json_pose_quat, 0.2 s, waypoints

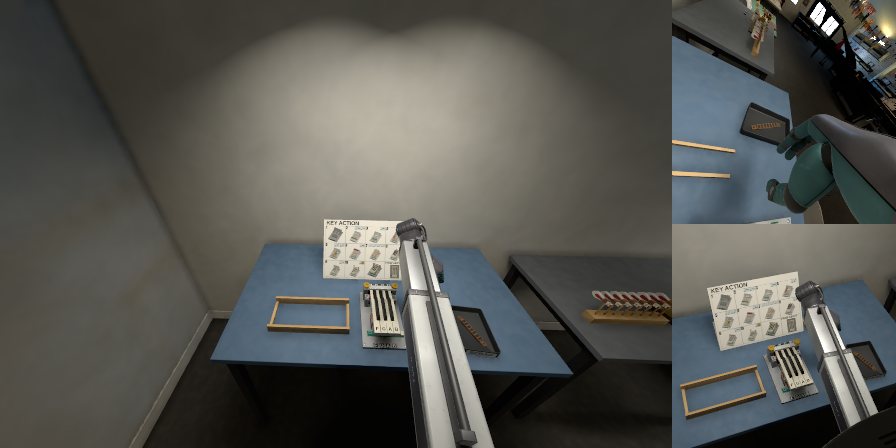R 653 -161 216, 1 4 -100, -47 -88 -4, 37, tips 15 22 122, 24 73 123, 6 73 123, -8 32 78, -18 32 71. Base. Camera 43 173 872, 83 2 -56, 3 -100 0
{"arm": {"position": [0.653, -0.161, 0.216], "rotation": [0.020, -0.970, 0.243, -0.003], "gripper": 0.037, "thumb": [0.015, 0.022, 0.122], "index": [0.024, 0.073, 0.123], "middle": [0.006, 0.073, 0.123], "ring": [-0.008, 0.032, 0.078], "little": [-0.018, 0.032, 0.071]}, "base": [0.000, 0.000, 0.000]}

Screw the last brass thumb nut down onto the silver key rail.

{"arm": {"position": [0.629, -0.200, 0.236], "rotation": [0.006, -0.985, 0.171, -0.001], "thumb": [0.015, 0.022, 0.121], "index": [0.024, 0.074, 0.122], "middle": [0.006, 0.074, 0.123], "ring": [-0.009, 0.032, 0.077], "little": [-0.017, 0.032, 0.071]}}
